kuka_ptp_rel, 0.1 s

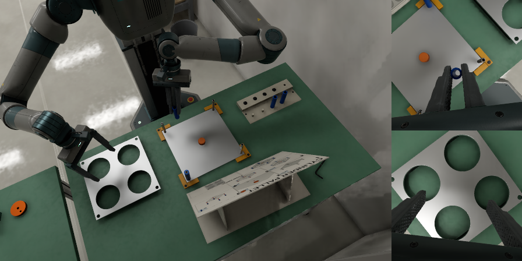R joints 19 56 -14 124 -112 96 -6, 501 -366 117, 21 21 -96, 71 -71 0, 113. L joints 72 16 -85 132 -123 98 78, 443 -41 156, 29 -19 -94, -54 -84 0, 18. Torso joints 800. Base. Camera 1015 -162 1013, -46 15 -87, 44 90 -7

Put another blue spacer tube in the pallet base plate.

R: PTP_REL {A1 0.00, A2 -0.03, A3 -0.04, A4 0.02, A5 -0.06, A6 0.01, A7 0.03}
L: PTP_REL {A1 -0.10, A2 -1.41, A3 -0.80, A4 -0.86, A5 -0.83, A6 -1.04, A7 -1.76}
L: GRIP(0.0)
